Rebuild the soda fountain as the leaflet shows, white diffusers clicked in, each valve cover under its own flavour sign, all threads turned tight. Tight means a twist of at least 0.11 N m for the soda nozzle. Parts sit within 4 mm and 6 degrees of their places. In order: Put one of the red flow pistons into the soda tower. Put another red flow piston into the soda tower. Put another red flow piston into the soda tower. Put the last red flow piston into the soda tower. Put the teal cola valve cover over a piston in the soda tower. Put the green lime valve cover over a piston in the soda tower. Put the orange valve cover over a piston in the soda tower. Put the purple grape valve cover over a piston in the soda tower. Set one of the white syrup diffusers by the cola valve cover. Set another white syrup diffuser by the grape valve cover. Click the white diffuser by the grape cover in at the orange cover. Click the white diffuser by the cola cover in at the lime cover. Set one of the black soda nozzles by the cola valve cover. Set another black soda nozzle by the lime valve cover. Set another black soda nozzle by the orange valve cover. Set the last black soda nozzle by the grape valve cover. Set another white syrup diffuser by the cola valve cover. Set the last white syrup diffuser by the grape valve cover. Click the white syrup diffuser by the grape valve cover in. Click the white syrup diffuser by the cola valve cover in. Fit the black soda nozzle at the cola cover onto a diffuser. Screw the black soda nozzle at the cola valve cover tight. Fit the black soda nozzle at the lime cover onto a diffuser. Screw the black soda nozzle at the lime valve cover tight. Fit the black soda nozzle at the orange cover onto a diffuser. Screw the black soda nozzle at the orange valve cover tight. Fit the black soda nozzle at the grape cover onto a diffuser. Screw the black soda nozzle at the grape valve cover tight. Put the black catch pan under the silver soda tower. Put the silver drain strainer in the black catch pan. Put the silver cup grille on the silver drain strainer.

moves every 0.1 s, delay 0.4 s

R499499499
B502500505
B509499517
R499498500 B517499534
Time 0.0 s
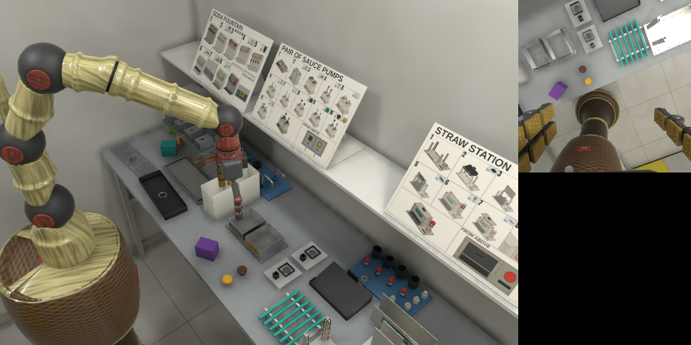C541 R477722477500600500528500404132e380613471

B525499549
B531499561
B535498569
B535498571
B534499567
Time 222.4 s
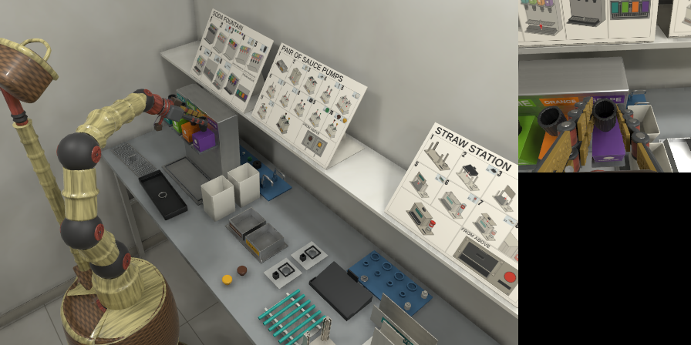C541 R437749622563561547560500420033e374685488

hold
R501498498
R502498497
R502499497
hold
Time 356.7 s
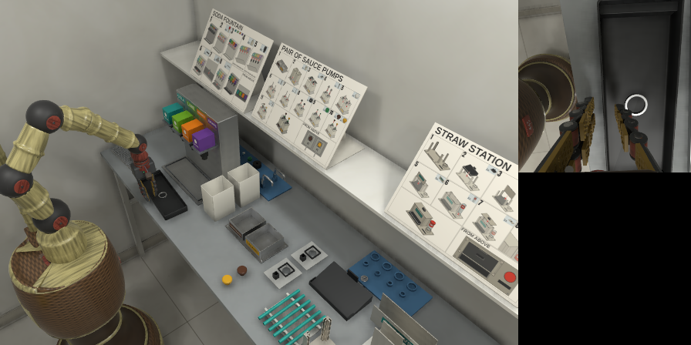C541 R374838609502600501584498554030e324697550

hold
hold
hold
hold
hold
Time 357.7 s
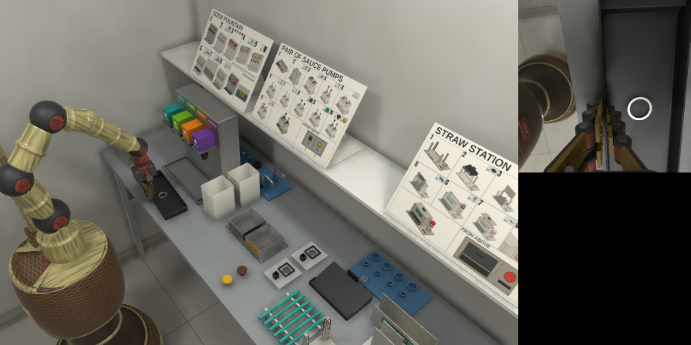C541 R374841609502600502584498554003e326698552

R547496542502496496500
R545501539502497496500
R539504534502497496500
R528506522
R517506512
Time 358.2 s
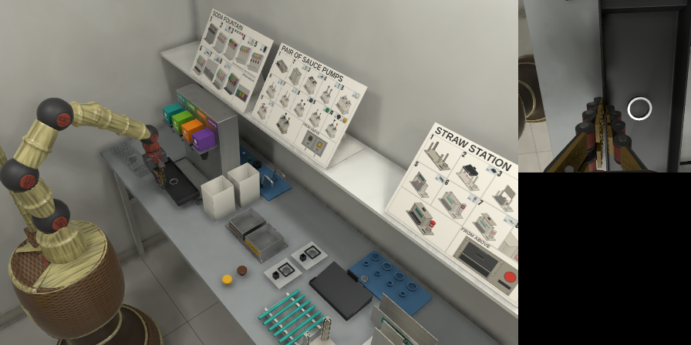C541 R389832623505600504581494558002e330698556

R507502504
hold
hold
hold
R500496498500501497500
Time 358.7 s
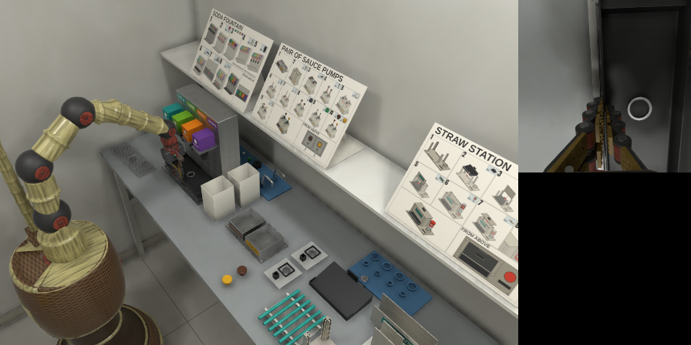C541 R405836636508600505579491560002e342705568

R501494497499501495500
R500497497499501496500
R499504498
R497506501
R497502503
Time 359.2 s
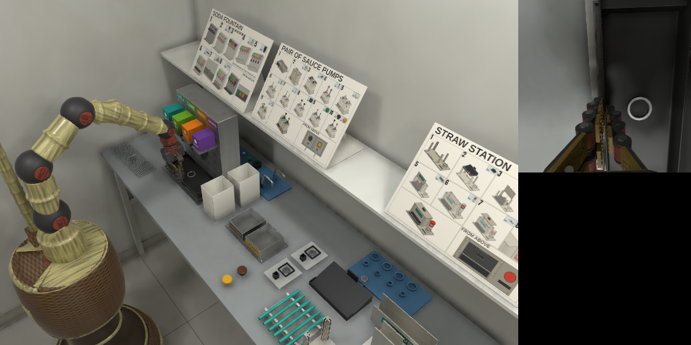C541 R405835636510599505579488560002e342705569

R498501502502500500500
R499502499504499502500
R497502497
R496500495
R496499496499500501500
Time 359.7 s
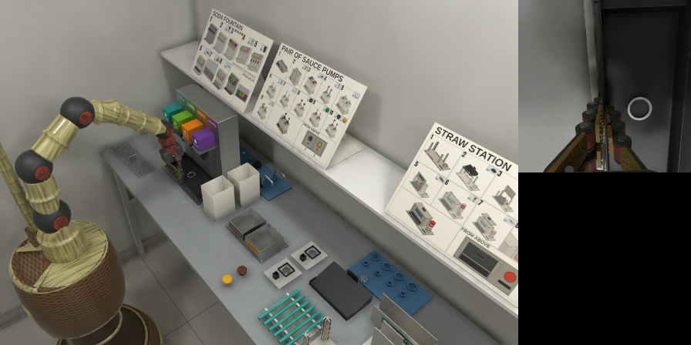C541 R404837636512599504580488559002e341706569

R498500498498500503500
hold
hold
R498498498500501500500
hold
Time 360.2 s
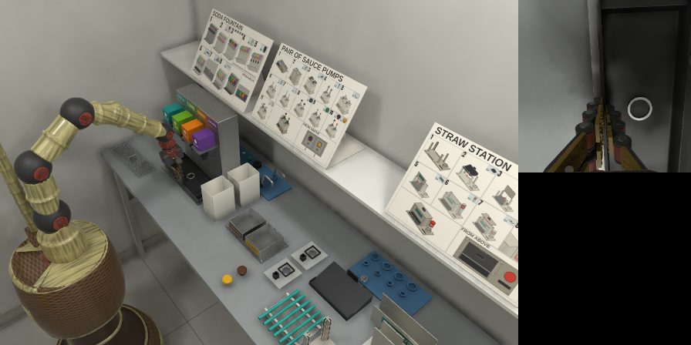C541 R404839636510599507579488560002e341706568

hold
R498499498499501500510
hold
hold
hold
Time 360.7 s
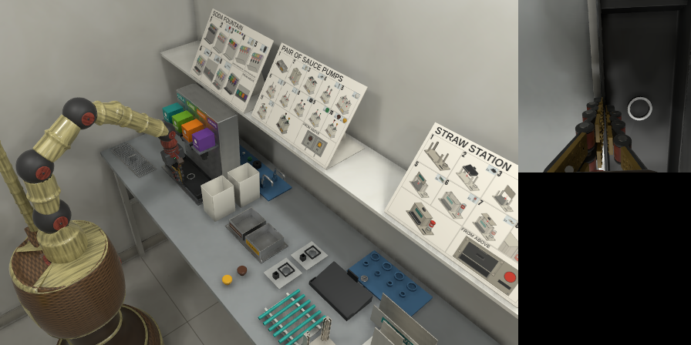C541 R404839636508600506579490560002e343706569

hold
hold
R501496498
R501484495501501500500
R501472490501504500500
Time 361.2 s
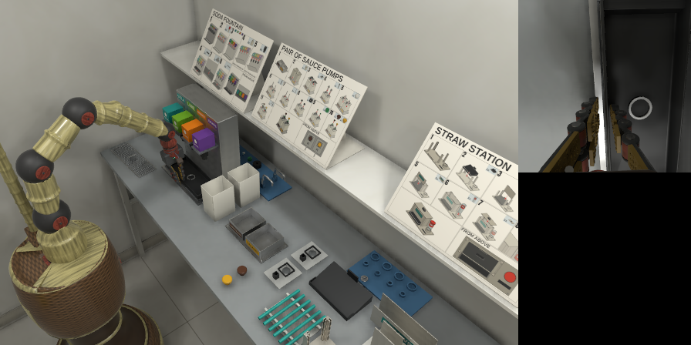C541 R403839636508600505580491560016e343706570

R505470473503511501500
R510479455503518502503
R518485442504523503500
R523487438504525504505
R527488436503525504500
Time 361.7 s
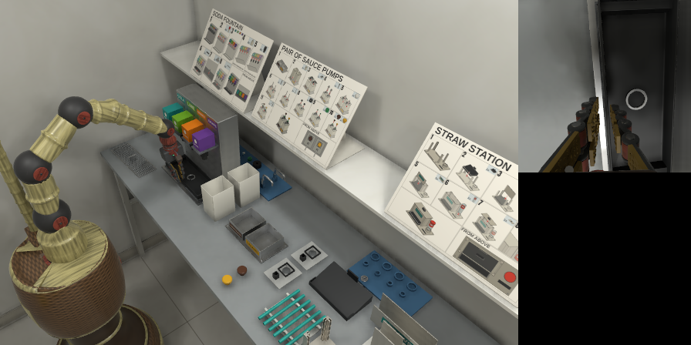C541 R404832633508600506582490556016e341704567

R528488436502525504506
R531487438502526503500
R534487440502526503500
R538488442501526502500
R543488445501526502500
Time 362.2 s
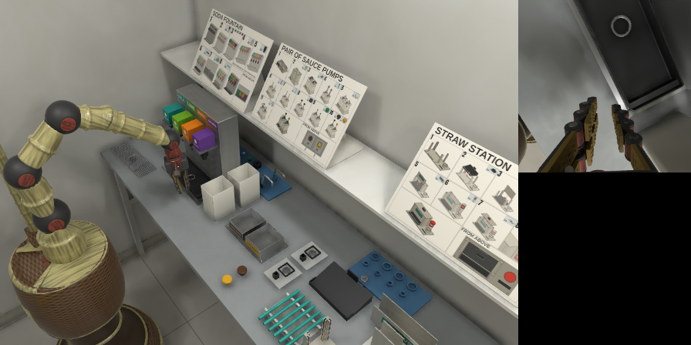C541 R414825604505599510598493518022e338698551

R547487448501526501500
R549487451501525501503
R551487454501526500500
R554487458501526500500
R555487462501526499500
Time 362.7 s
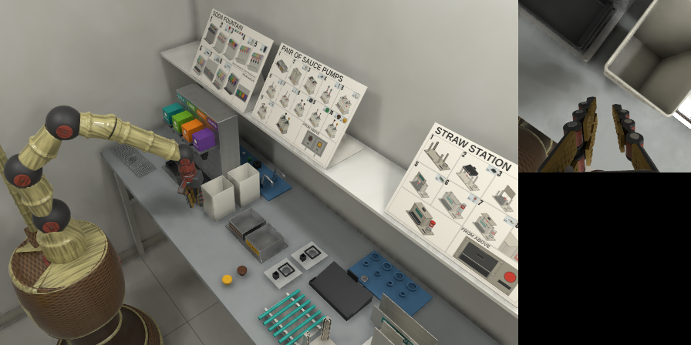C541 R433819574505599513596498473023e343696541

R554488466501525499500
R542490474500520498500
R529492483500514498500
R513495493
R504496498
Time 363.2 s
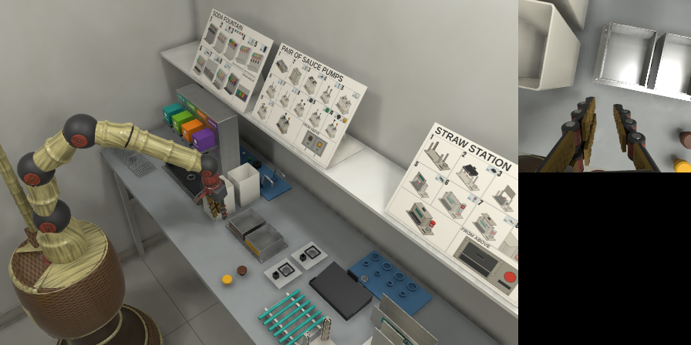C541 R460813553510599513575501433026e357700535

hold
hold
R499499500
hold
R498499501
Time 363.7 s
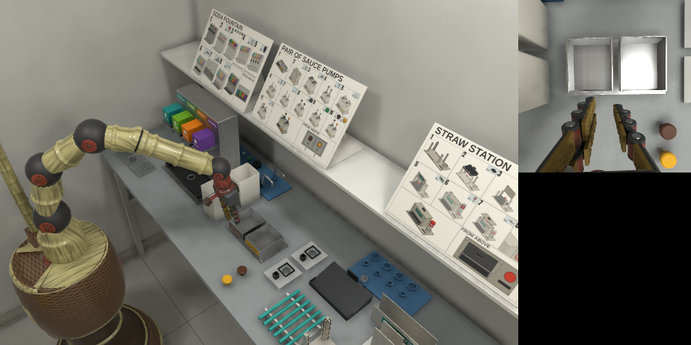C541 R471811546513598511563501422026e365703533

hold
hold
hold
hold
B501495500
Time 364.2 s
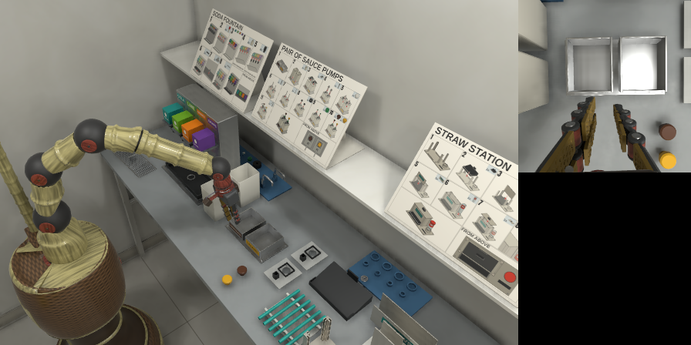C541 R471811546513598511563500422026e365703533

B502485500
B503472500
B505460500
B506450500
B507443500
B508437500
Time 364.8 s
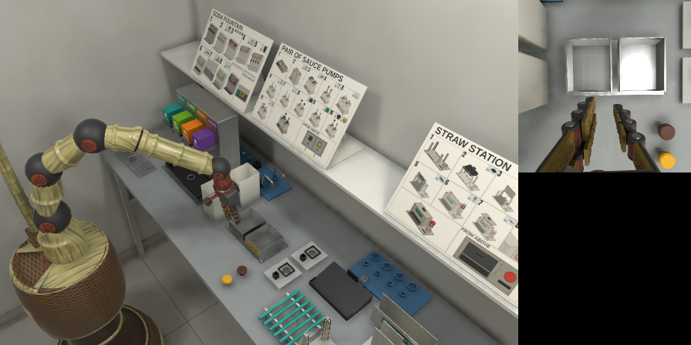C541 R472811546514598511563500422026e366703531

B509433500
B509430500
B509430500
R498498500 B508433500
B507438500
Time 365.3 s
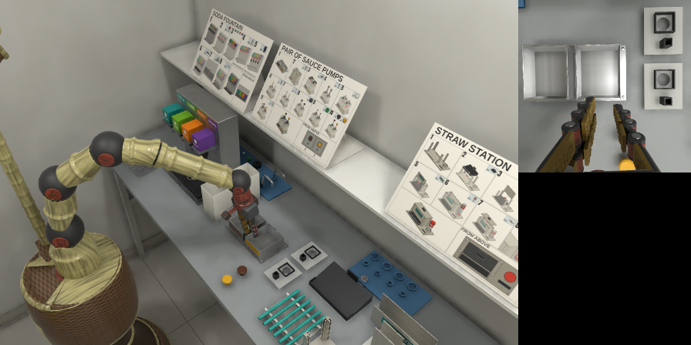C541 R491811527514598511563500422026e385703513

B507445500
B506453500
B505463500
B503474500
B502486500
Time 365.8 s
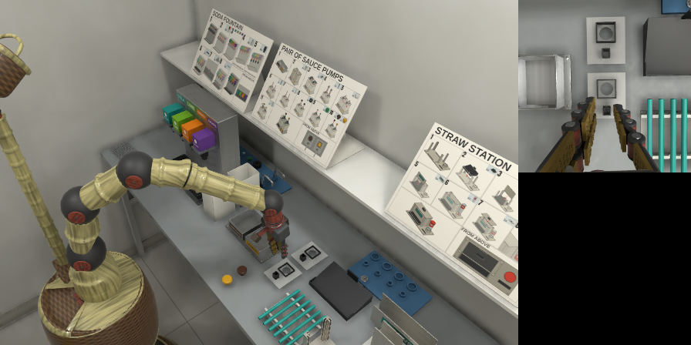C541 R516811503513598511563501422026e409703489

hold
hold
hold
hold
R503500499
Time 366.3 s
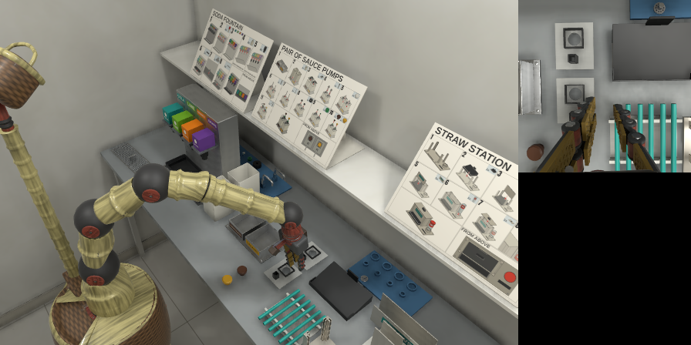C541 R528811491513598511563501422026e422703477

R518502502501502499500
R537504506502505497500
R555508509503507496500
R563511510503508495500
R566511511503508495500
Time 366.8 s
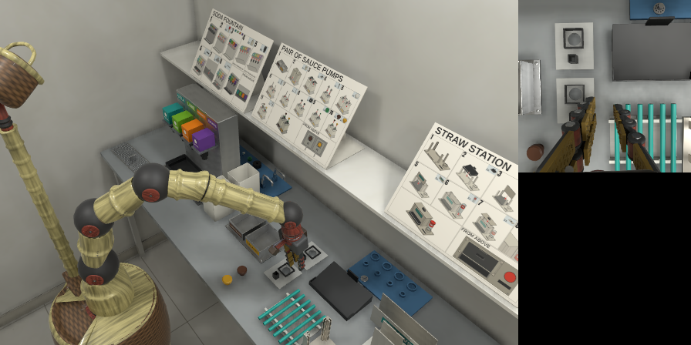C541 R529811491513598511563500422026e422703477

R566510511504509494500
R566510511504509493500
R565513510503509493500
R560519508502508494500
R552523505502507494500
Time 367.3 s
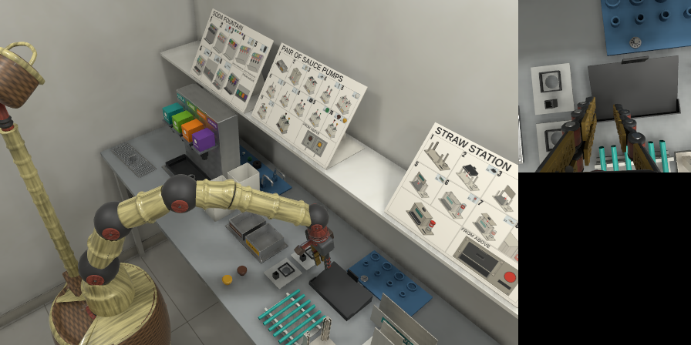C541 R556816495520597514554501416026e442717479

R535522501501506495500
R519515498501504495500
R506505498
hold
R498498500
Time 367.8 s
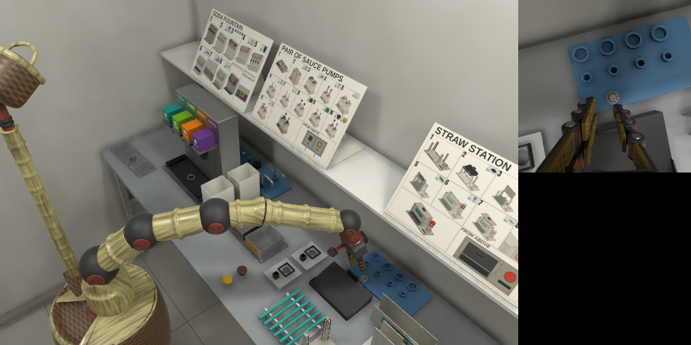C541 R588825499529595515541501409026e463744481

hold
hold
hold
R498497500
R498496500
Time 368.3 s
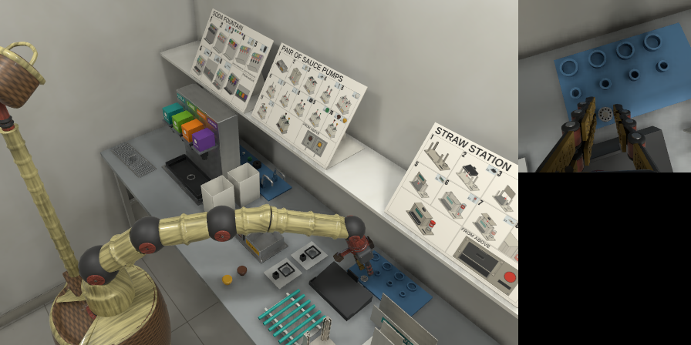C541 R593829498533593514538501408026e466749481

hold
hold
hold
R497508500
R497517499499500500500
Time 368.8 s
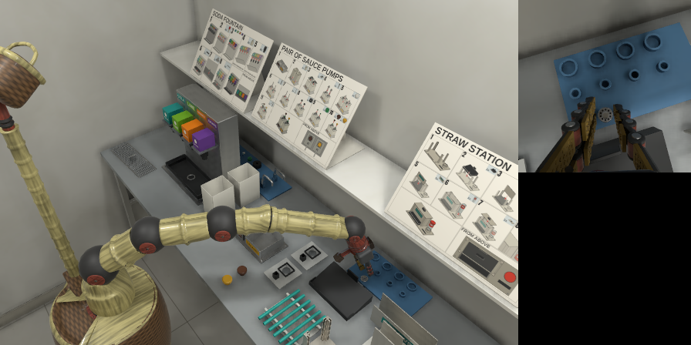C541 R593830498533593514538501408026e466749481

R497520499
R499514500500500500482
R498507500
R497503500
hold
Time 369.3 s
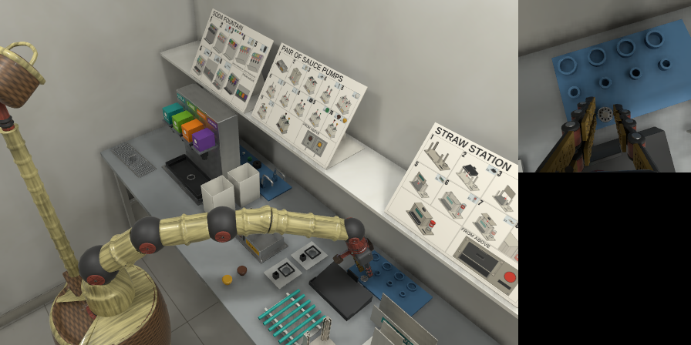C541 R593833498533593514538500408026e466750481

hold
hold
hold
hold
hold
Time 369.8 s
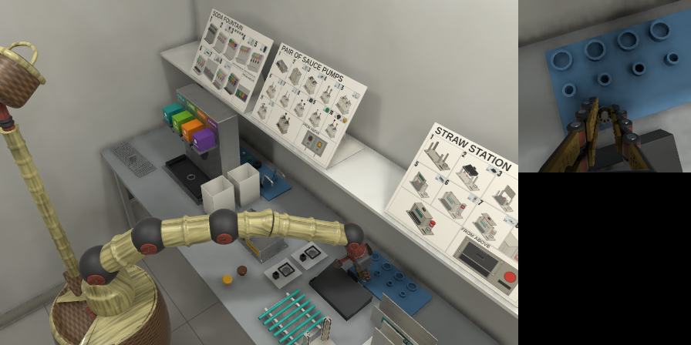C541 R593838498533593514538500408014e467752481

R495485504
R491473510500499499500
R485468519501499498500
R477474525501499499500
R468477532501499499500
R460477537501498499500
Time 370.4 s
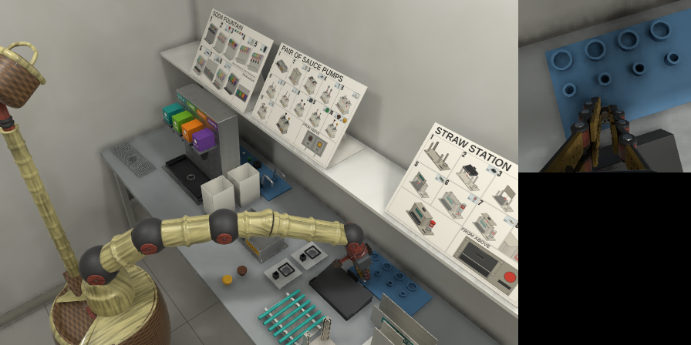C541 R593838499533594514538500408011e466752481

R450477538501498499500
R444477537501498500500
R440479535501497500500
R440482534
R439483533500498500500
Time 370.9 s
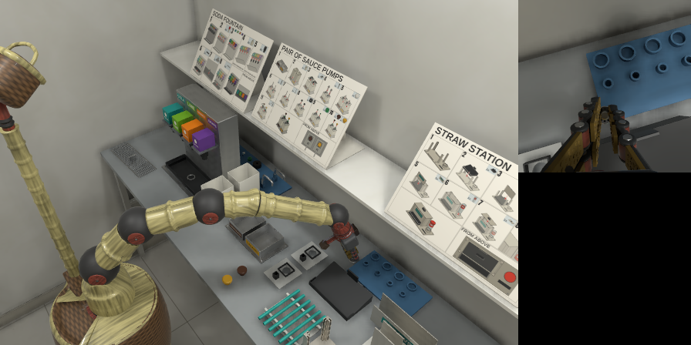C541 R580825512535592516540501408011e455733487

R439483533500498500500
R439483533500497501500
R439484533501497501500
R439485533
R438485533501498500500
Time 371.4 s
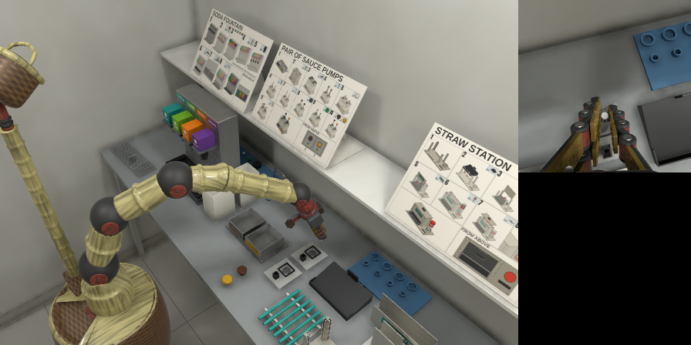C541 R551815531536591518543501410011e432712492

R438485534500497500500
R439485534
R440485534501498501500
R440486534501498501500
R440487535501497500500
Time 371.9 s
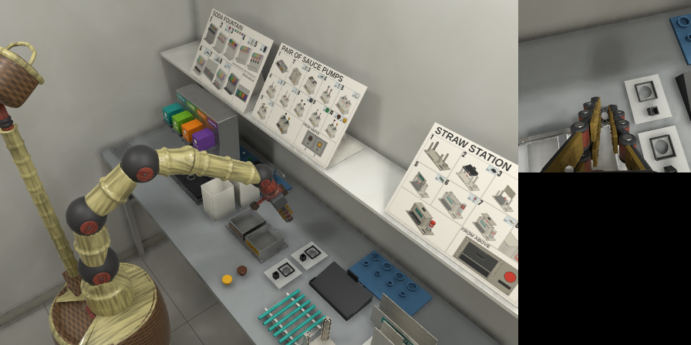C541 R520808548537591520547501411011e409699494

R440487535501497500500
R440488535501497500500
R441488535502497500500
R442489536502497500500
R443491536502498500500
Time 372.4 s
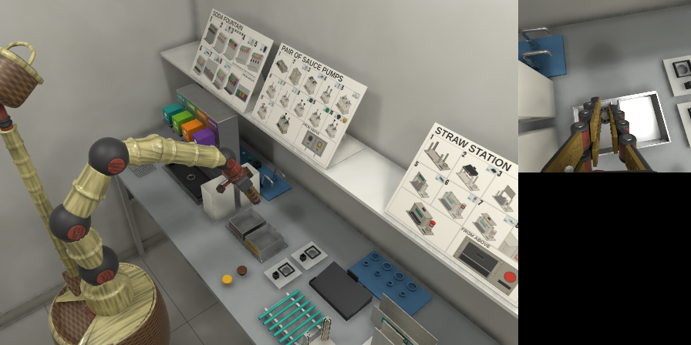C541 R489802565537590522550501413011e389692493

R446495535501498500500
R449498534501498500500
R452503534501497500500
R455509536502497500500
R458518538501498500500
